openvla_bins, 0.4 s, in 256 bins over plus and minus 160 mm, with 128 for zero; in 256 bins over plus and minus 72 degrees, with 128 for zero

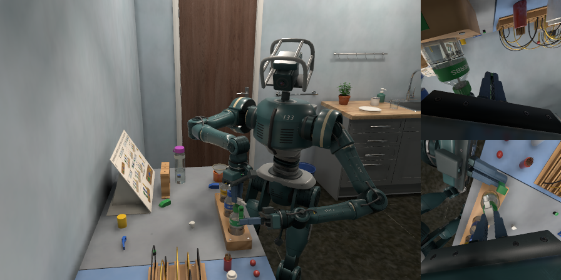R 97 216 1124, -1 95 32, -72 22 -65, 15. L 114 290 1074, -99 4 -9, 9 -11 -99, 4. Base. Camera 753, 1 -94 -33

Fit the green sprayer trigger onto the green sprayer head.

130 128 129 128 183 147 0 128 128 128 128 128 128 0 128 128 128
